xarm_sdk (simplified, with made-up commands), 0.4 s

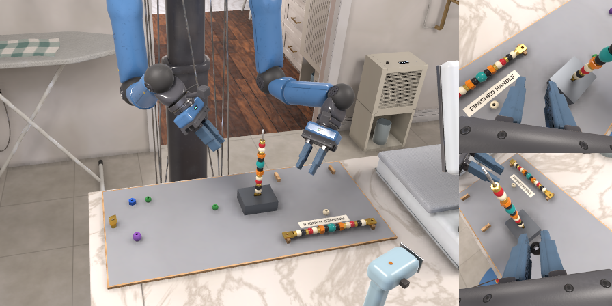R 495 -29 233, 37 59 -71, 85 -53 0, 17. L 541 219 148, 44 -56 -71, -78 -63 1, 30. Base. Camera 1511 -282 921, -79 23 -57, 25 97 3
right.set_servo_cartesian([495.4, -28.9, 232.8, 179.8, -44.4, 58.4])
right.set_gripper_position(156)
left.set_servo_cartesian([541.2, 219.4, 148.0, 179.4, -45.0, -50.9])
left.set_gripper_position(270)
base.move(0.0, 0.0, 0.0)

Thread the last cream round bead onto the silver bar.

right.set_servo_cartesian([493.7, 52.2, 283.3, 180.0, -44.8, 58.1])
right.set_gripper_position(105)
left.set_servo_cartesian([583.2, 267.9, 78.2, 180.1, -44.7, -50.3])
base.move(0.0, -0.1, 0.0)
